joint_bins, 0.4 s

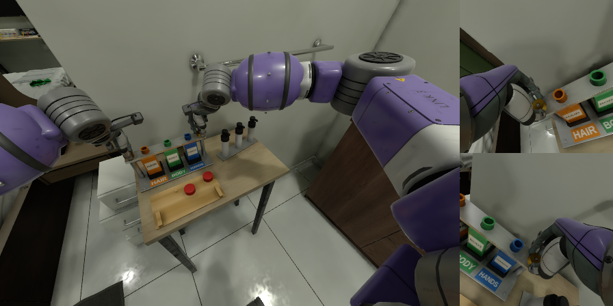R joints 126 46 -98 100 -121 59 -123, 622 -154 127, 5 1 -100, 99 13 5, 17, tips 13 29 124, 25 59 124, 5 64 125, -10 41 61. L joints 118 31 -86 97 47 -81 76, 621 77 127, 4 1 -100, -99 -12 -4, 19, tips 16 -29 124, 24 -63 125, 6 -63 125, -10 -40 61. Torso joints 332. Base. Head -29 45. Camera 184 -39 455, 62 -34 -70, -48 -88 0

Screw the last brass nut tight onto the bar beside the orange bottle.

127 114 129 129 110 168 187 7 129 129 128 128 130 129 128 127 128 128 128 127 125 143 133 130 145 166 72 10 128 126 127 128 129 128 128 129 128 128 127 126 128 128 128 128 128 128
